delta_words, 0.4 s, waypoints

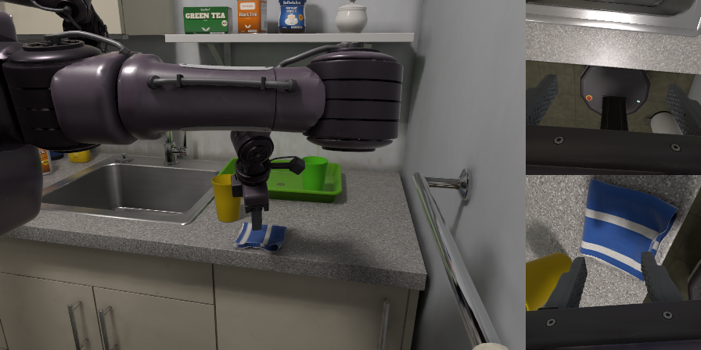R -18 364 781, 1 89 45, 13 44 -89, 54. L -385 188 901, 0 100 0, 97 0 -23, 110. Camera 441, 0 33 94, 100 0 0

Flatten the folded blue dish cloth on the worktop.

R right 2 up 20 away 18 tipnear 8 ccw 24 tipright 5 L near 1 tipaway 0
